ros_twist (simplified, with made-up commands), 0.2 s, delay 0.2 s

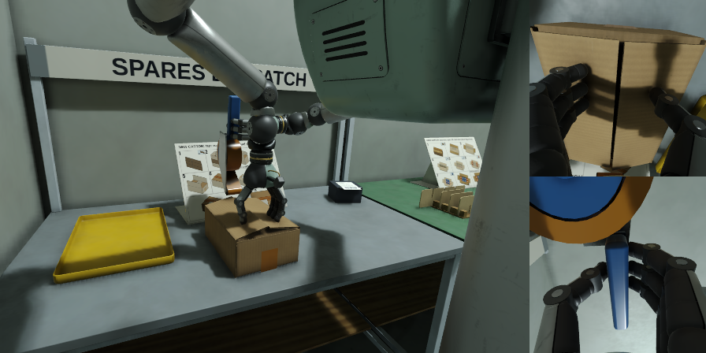R 649 1 1168, 1 100 -4, -99 0 -17, 16, tips 0 -17 144, 23 17 146, 0 16 146, -23 16 146. L 456 5 950, 0 -1 -100, 2 100 0, 72, tips 0 47 145, 23 -42 146, 0 -43 147, -23 -43 147. Base. Camera -180 344 1247, 85 -47 -25, -47 -88 3

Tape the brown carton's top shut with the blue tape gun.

right_twist: {linear: {x: 0.000, y: 0.002, z: -0.002}, angular: {x: 0.00, y: 0.00, z: 0.00}}
right_gripper: {position: 0.001}
right_thumb: {thumb_x: 0.000, thumb_y: 0.000, thumb_z: 0.000}
right_index: {index_x: 0.000, index_y: 0.000, index_z: 0.000}
right_middle: {middle_x: 0.000, middle_y: 0.000, middle_z: 0.000}
right_ring: {ring_x: 0.000, ring_y: 0.000, ring_z: 0.000}
left_twist: {linear: {x: 0.000, y: 0.000, z: 0.000}, angular: {x: 0.00, y: 0.00, z: 0.00}}
left_gripper: {position: 0.055}
left_thumb: {thumb_x: 0.000, thumb_y: -0.013, thumb_z: 0.000}
left_index: {index_x: 0.000, index_y: 0.005, index_z: 0.000}
left_middle: {middle_x: 0.000, middle_y: 0.009, middle_z: 0.000}
left_ring: {ring_x: 0.000, ring_y: 0.005, ring_z: 0.000}
cmd_vel: {linear: {x: 0.000, y: 0.000}, angular: {z: 0.00}}
